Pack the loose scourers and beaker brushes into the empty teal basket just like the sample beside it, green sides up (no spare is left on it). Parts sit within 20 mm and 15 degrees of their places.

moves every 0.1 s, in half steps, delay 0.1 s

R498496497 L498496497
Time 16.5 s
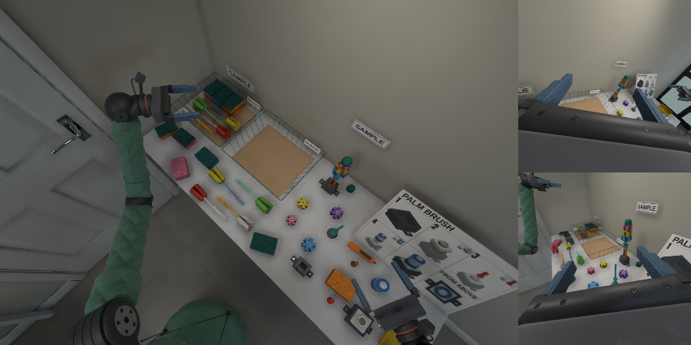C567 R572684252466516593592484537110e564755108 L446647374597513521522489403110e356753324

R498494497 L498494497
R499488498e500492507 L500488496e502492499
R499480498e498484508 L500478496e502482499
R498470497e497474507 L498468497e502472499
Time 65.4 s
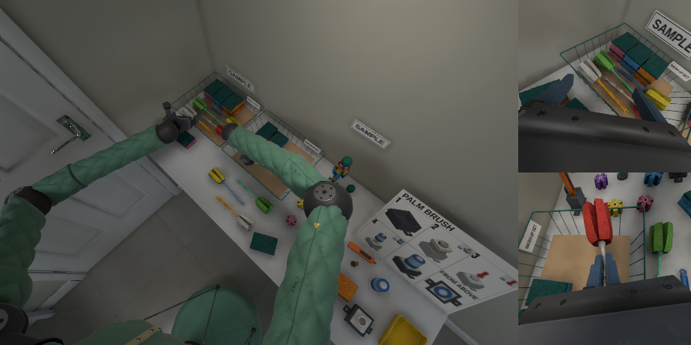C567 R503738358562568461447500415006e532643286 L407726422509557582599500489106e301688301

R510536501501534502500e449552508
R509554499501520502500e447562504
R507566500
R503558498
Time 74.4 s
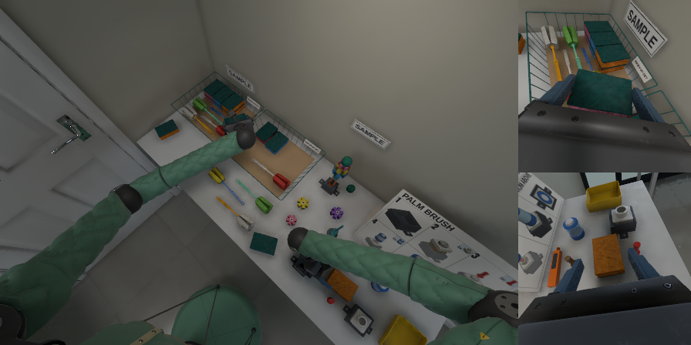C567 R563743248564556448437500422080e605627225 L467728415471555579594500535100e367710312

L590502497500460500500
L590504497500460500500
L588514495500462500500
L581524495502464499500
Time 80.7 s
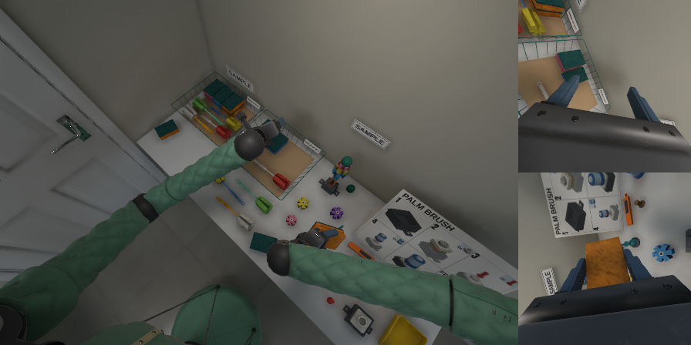C567 R548700277573561532460576448066e609604217 L504685375534560572583445507087e383716305

R458478554535488504500 L499484426487530482500
R458482551535486504500e487512529 L498490424483530484500e475522475
R459488548535486504500e487512529 L497494422482530485500e480522475
R459490548535486507500e488516526 L496496420480530486500e479520477
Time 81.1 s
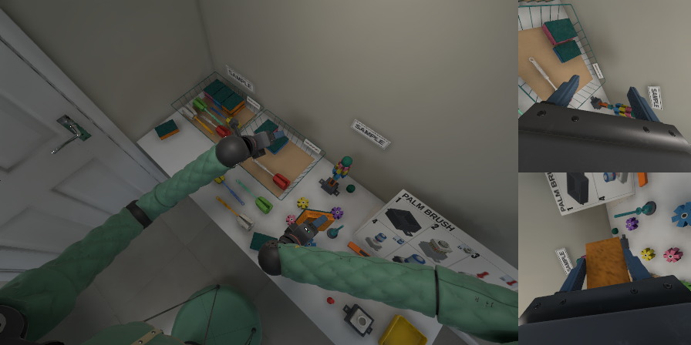C567 R540696289567551553462586465066e606606223 L504682359556562555576435496087e376721300

R461490547533486508500e493524519 L494498421479528489500e479516480
R460490546533484508500e500542504 L495498419478528490500e482512483
R462494545534484510500e506562491 L494500417477530493500e483512484
R464494541532484511500e510568482 L493500423478530495500e488508488
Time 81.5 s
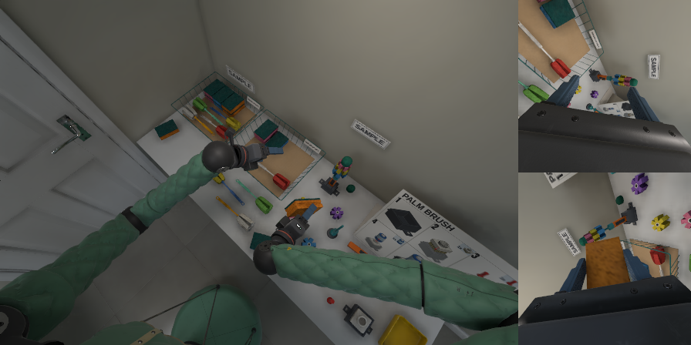C567 R532694299558540571459590483066e605611226 L503682341570563532569428491087e371725295

R464492541533482512500e509566480 L493500431482526497500e492506491
R466492540532482514500e507550484 L495500456487516498500
R466494537530482515500e501532495
R465494538530482515500e500526500
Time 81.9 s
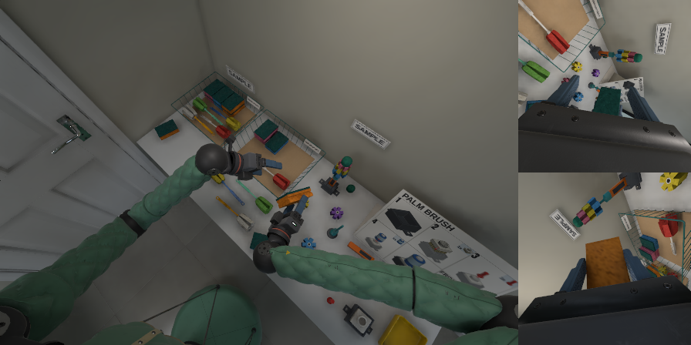C567 R525693308545527585451587498066e606624223 L502682330575565515566426489087e368726293

R464494536528480516500e497522502 L497498499
R465492535527480517500e499522498
R467494534525480518500e497524499
R467496534521482515500e492520510
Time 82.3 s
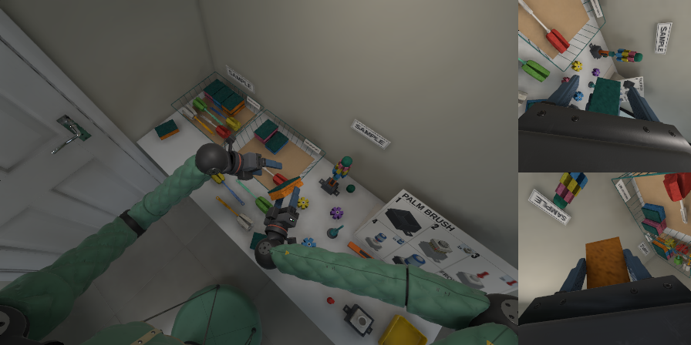C567 R517692316531513594440580508066e606629224 L502682330575565514566426490087e368726292

R467494534514486512500e488512519
R476496522509492506500
R489498509504498502500
hold
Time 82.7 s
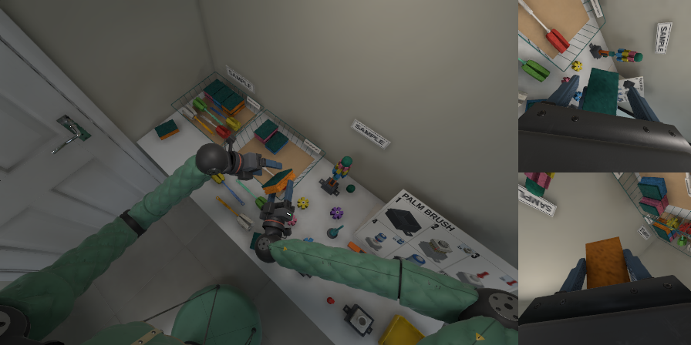C567 R512692322522506597434574511066e604632226 L502682330575565514566426490087e368726293

R498496497
hold
hold
L516514504
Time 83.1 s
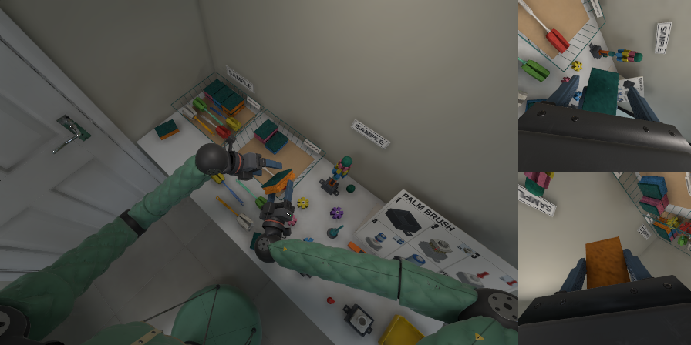C567 R512692322522506597434574511066e604633226 L502682330575565514566426489087e368726293

L535528507
L542532507
L538530505
L530524503
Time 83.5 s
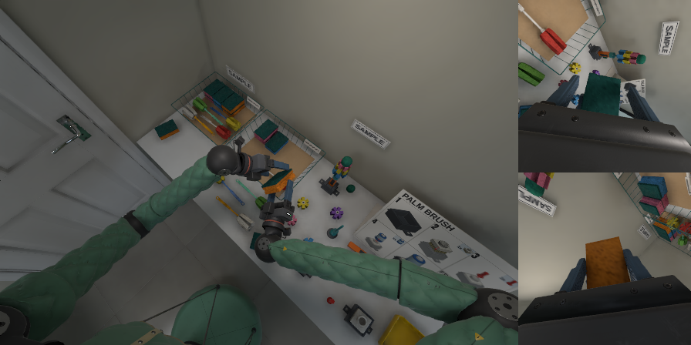C567 R512692322522506597434574511066e604633226 L510688332575565514566426490087e372727292

L521518504e521504492
L510508501e516504495
L502502499
hold
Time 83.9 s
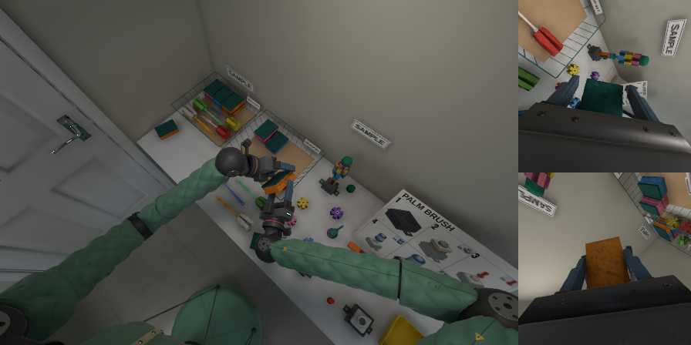C567 R512692322522506597434574511066e604633226 L514692332575565514566426489087e375728290

L497496499500500500460
L497496499500500500460
L497496499500500500460
hold
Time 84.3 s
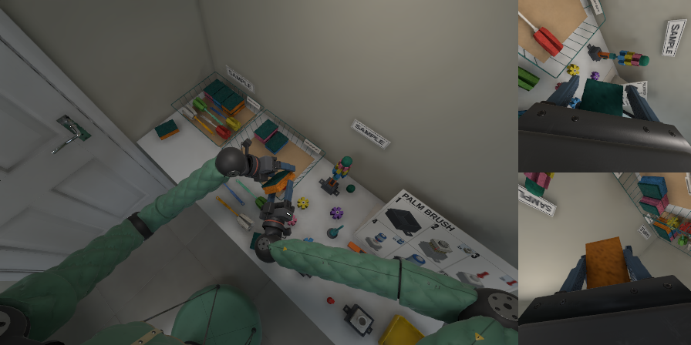C567 R513692322522506597434574511066e604633226 L514692332575565514566426490077e375728290

L497498499502500499460
L497498499502500499490
R497496499500500500516 L496498498500500500490
L497498499500500500490
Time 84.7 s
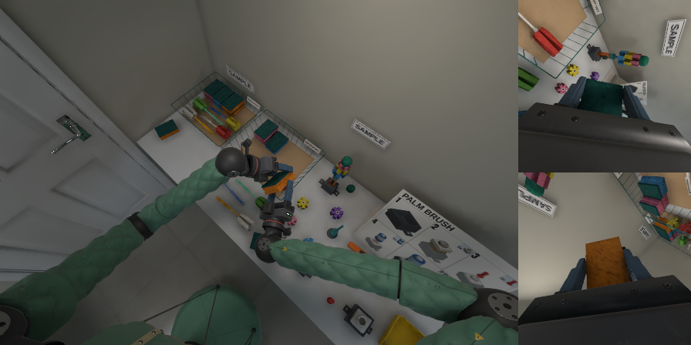C567 R512692322522505597434574511066e604633226 L514692332575565514566426489065e375728290

hold
hold
R497498495
R498504471 L496496498
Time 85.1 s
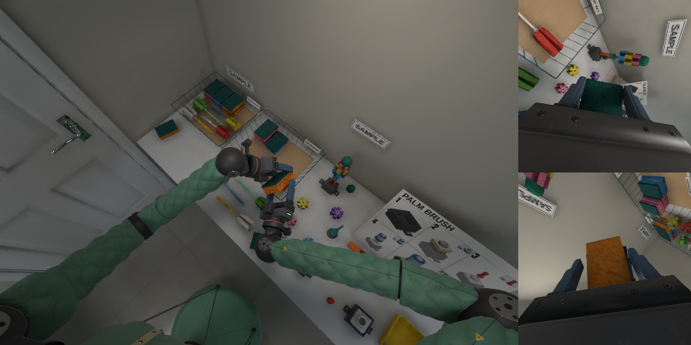C567 R513692322522506597434574511082e604632226 L514692332575565514566426489065e375728290

R501510443e512512474
R503512423e518524456
R502510422e523544437
R501508448e517542447
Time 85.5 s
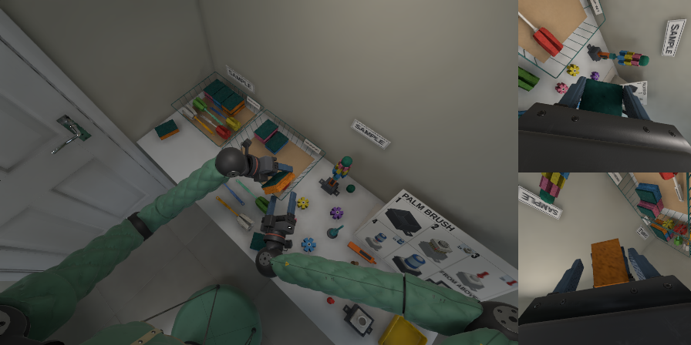C567 R513694310522506597434574511082e607635220 L514692332575565514566426489065e375728290

hold
hold
L497498502
hold
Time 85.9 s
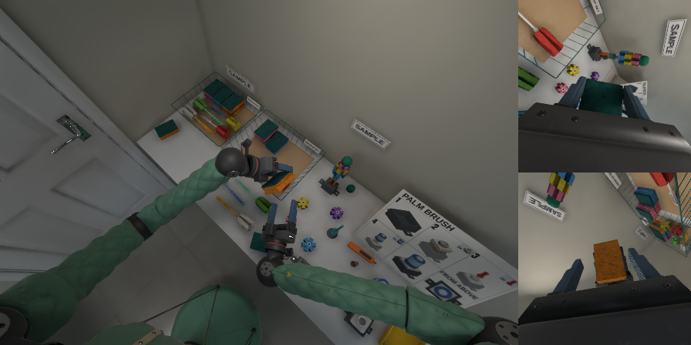C567 R514695306522506597434574511082e609641214 L514692332575565514566426489065e375728290

hold
R497498495
L500496496
hold
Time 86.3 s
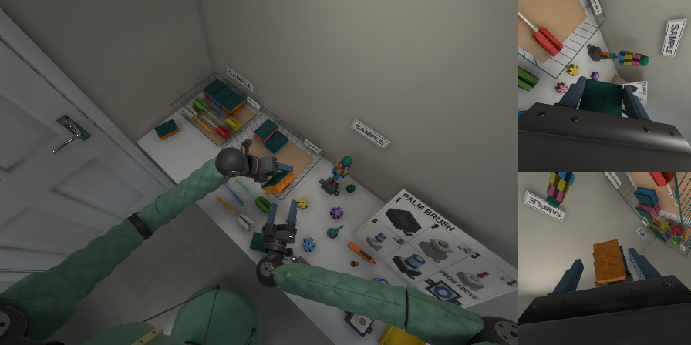C567 R514695305522506597434574511082e609641213 L514692332575565514566426489065e375728290

hold
hold
L509496530510502501500
L520496560521506504500e515474536
L529496586529508506500e522464548
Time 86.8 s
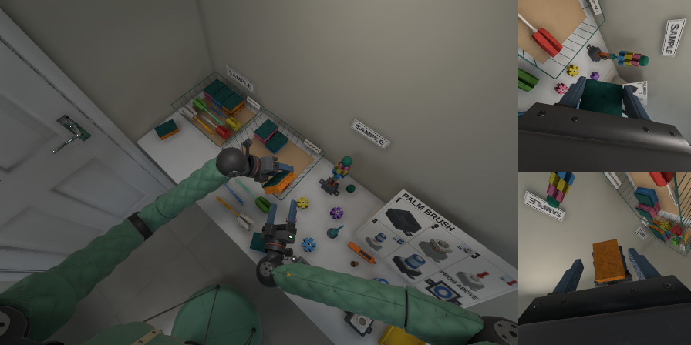C567 R513695305522506597434574511082e609641213 L515692334575565516566426487065e376727292

R499498498 L535500596532506506500e521460550
L535506600535506507500e521458550
L532514598536506509500e522460543
L530528596535506511500e521464539
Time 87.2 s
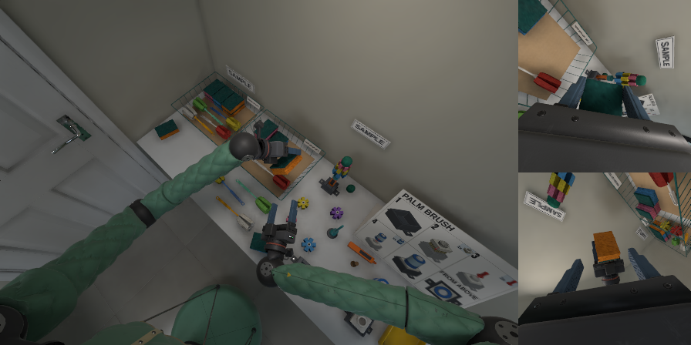C567 R514695306522506597434574511082e609641213 L523693354573564526569435468065e379719302

L529540590533506512500e521470531
L526556580533506512500e521478523
L522570575534508514500e518484515
L518582564534506517500
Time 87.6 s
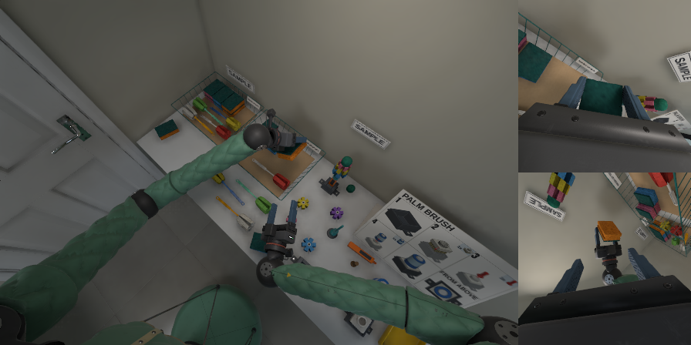C567 R514695305522506597434574511082e609641213 L530702373569562538572451450065e383713309

L513588553532506518500
L512592547532506518500
L510592543530506519500e527500498
L508596540530506522500e534502494
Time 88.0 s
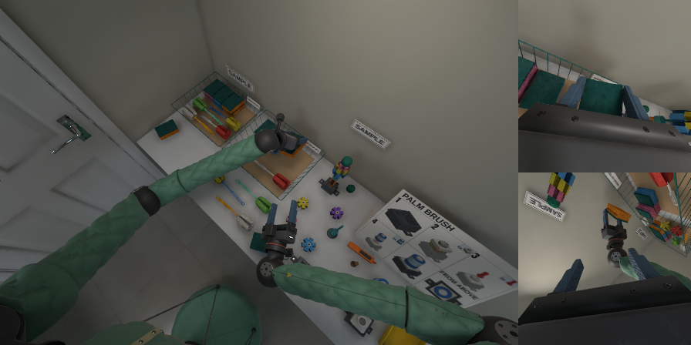C567 R514695305522506597434574511082e609641213 L534720386563560549573474437065e385711310

L507596535527504521500
L506586525521502515500
L502580515513502511500
L499564505
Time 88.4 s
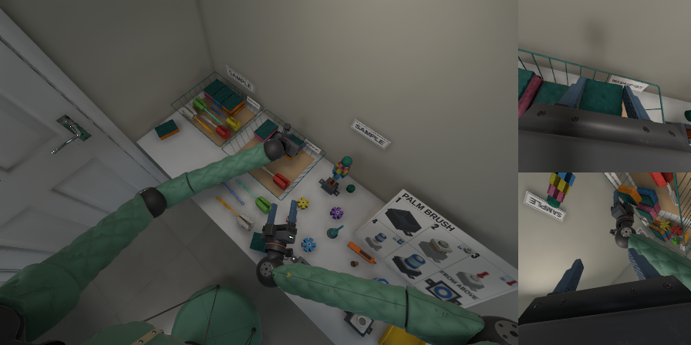C567 R514695305522506597434574511082e609641213 L537740394556559558573497432065e390712309

L497550499
L490530503
L486514508500500500514e510502497
L488502507500500500505
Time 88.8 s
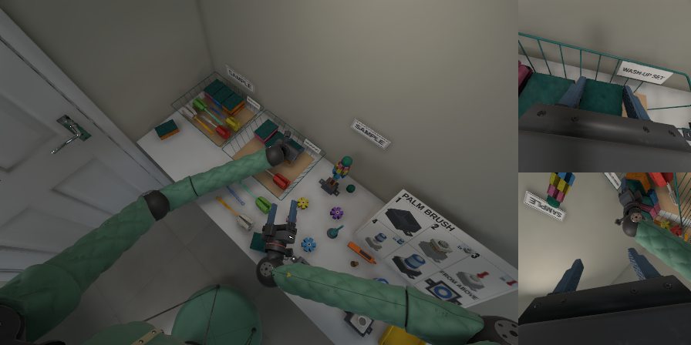C567 R514695305522506597434574511082e609641213 L536752395555559559573500432065e392713307

hold
hold
hold
hold
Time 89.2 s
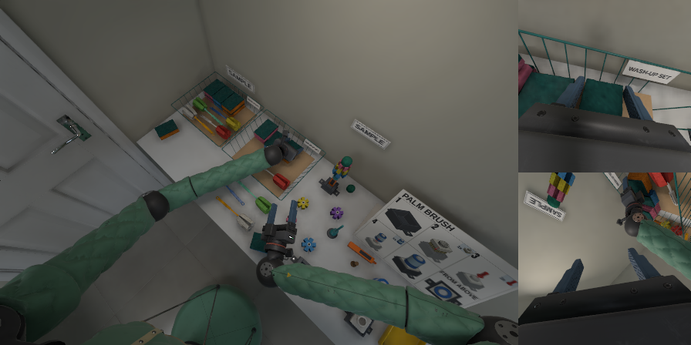C567 R514695305522506597434574511082e609641213 L535753396555559559573500432070e391714307

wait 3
L497496499
hold
L498498501
hold
L497496499
hold
R500496496501500497500 L496490498
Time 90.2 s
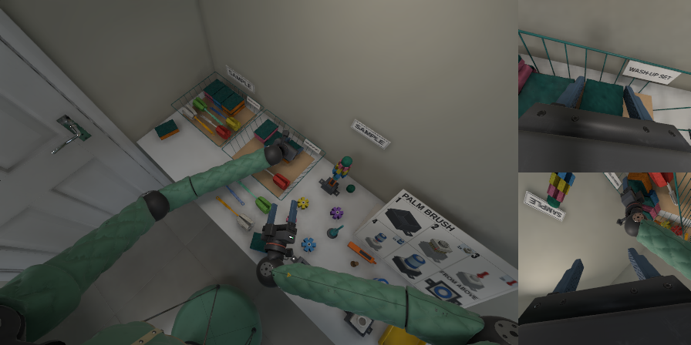C567 R514695305522506597434574511082e609641213 L535753397555559559573500432070e391714307

R513496478501500486500e508498479 L495464491502502499500
R527494460501500471500e522510440 L491434482502504496500
R534494449503498463500e523514423 L484416463510512489500
R537496445504498460500e524516413 L476414442517520482517
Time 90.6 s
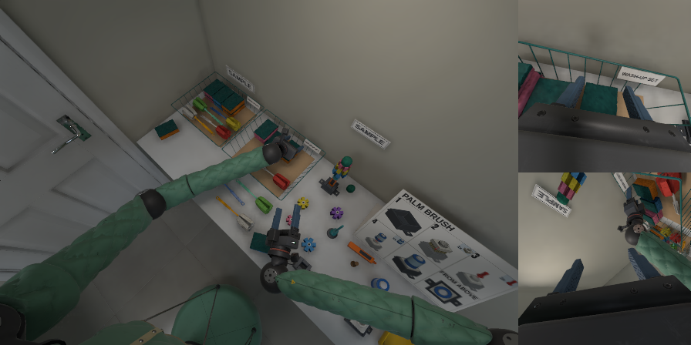C567 R518695300523502597445582511082e611641207 L534744394558557559571500430070e388713308

R533494447504500460500e521516415 L470428424519526477500
R534494449502502461500e519514411 L466442413518528475500
R537496449500502462500e517500417 L460456403516528476500
R537496449500502462500e515498413 L458470397514528477500
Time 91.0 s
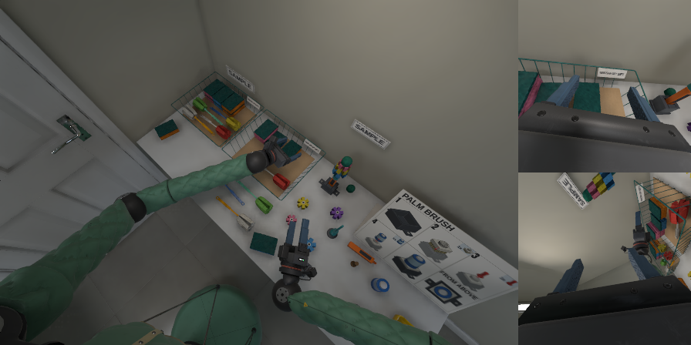C567 R526694289522494597470595512082e616645188 L528730377575539553558500418087e370716306

R539496448500502462500e510500409 L457482391511530479500
R538496447499502463500e508492413 L456488389508530483500
R538498447496504463500e506492410 L452492386506530487500
R536496448496504463500e503488409 L451496389505530490500e419460517
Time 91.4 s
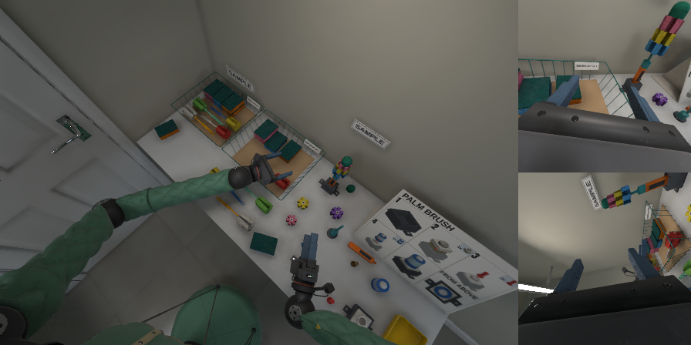C567 R535694278521489597498599512082e618644169 L519726354589525538540500408087e350717301

R538498447494504464500e501478417 L451500389501530495500e425440534
R539498448492504463500e500470420 L451500389500530500500e433430543
R539500448489504462500e496474409 L450502387499530505500e441422550
R538500447487504463500e490476403 L449504386497532511500e450412556
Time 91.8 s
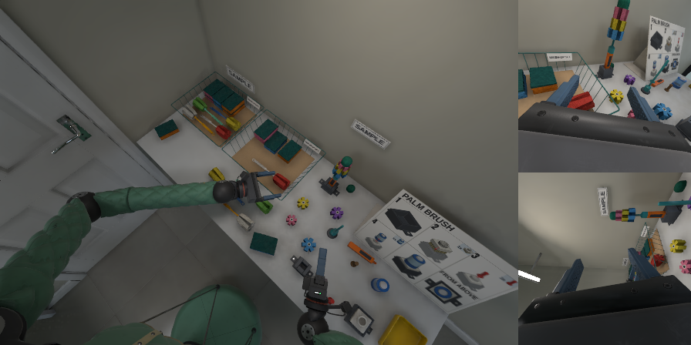C567 R544694265521489597528596504082e618638144 L508726328596523517517501402087e330704306

R537498445486502466500 L447504387498532515500e462400565
R536500448485502467500 L448508389498530520500e478392572
R535504450482502467500 L448516391500530523500
R535508450480502468500 L447524394499530526500
